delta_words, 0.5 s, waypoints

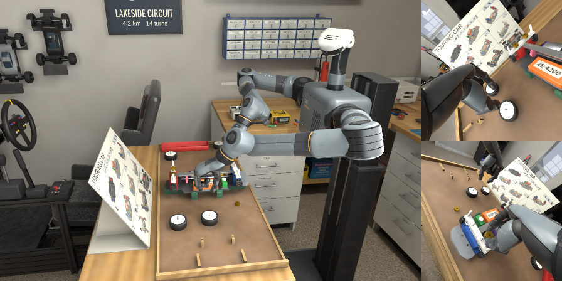R 99 595 1156, 0 100 0, -80 0 -60, 5, tips 16 32 123, 25 61 125, 6 45 64, -14 43 57. L -12 600 922, 0 100 0, 100 0 -3, 14, tips 17 -25 124, 25 -68 125, 6 -44 75, -13 -40 67. Base. Camera 737, 0 41 91, 100 -1 0

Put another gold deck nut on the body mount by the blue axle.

R right 2 down 13 near 1 tipaway 0 close 5t503509498i499492498m500500501r500499501 L left 1 tipaway 0 open 1t500500500i500500500m500500500r500500500 B500500500
